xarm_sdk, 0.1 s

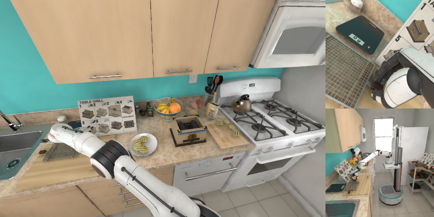R 728 524 36, 0 0 -100, 100 -9 0, 16, tips 21 46 177, 34 82 179, 9 83 178, -14 57 85, -30 57 77. Base. Camera 27 134 760, 78 -23 -58, -29 -96 0
arm.set_servo_cartesian([728.0, 524.2, 35.9, -179.8, 0.2, 84.7])
arm.set_gripper_position(98)
arm.move_thumb(21.5, 45.7, 176.6)
arm.move_index(34.4, 82.4, 178.5)
arm.move_middle(9.4, 82.9, 177.5)
arm.move_ring(-13.7, 57.5, 85.3)
arm.move_little(-29.7, 56.9, 77.1)
base.move(0.0, 0.0, 0.0)

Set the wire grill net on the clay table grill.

arm.set_servo_cartesian([727.6, 523.9, 46.2, -179.7, -1.8, 84.7])
arm.set_gripper_position(4)
arm.move_thumb(25.3, 81.2, 163.6)
arm.move_index(30.5, 63.6, 171.5)
arm.move_middle(8.1, 68.0, 170.6)
arm.move_ring(-13.7, 58.5, 81.3)
arm.move_little(-29.7, 57.9, 74.1)
